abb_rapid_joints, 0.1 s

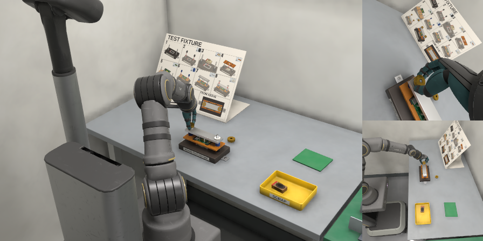R joints -51 28 -24 98 12 20 2, 516 272 92, 0 1 -100, 93 36 1, 22, tips 10 22 104, 21 56 105, 5 58 105. Torso joints 463. Base. Camera -611 -636 952, 66 56 -50, 62 -78 -5
MoveAbsJ [-51.0,27.9,-24.3,97.8,12.3,19.7,1.9], vmax, fine, tool0;
g_MoveTo 21.8;
Set_thumb [9.7,22.3,103.9];
Set_index [21.0,55.9,105.0];
Set_middle [5.3,57.6,105.3];
Set_torso [462.7];
Set_base [0.0,0.0,0.0];

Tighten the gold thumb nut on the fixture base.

MoveAbsJ [-51.1,28.0,-24.4,97.7,12.3,19.9,2.1], vmax, fine, tool0;
g_MoveTo 24.8;
Set_thumb [9.9,20.8,104.0];
Set_index [20.3,58.4,105.2];
Set_middle [5.5,60.0,105.4];
Set_base [0.0,0.1,0.0];
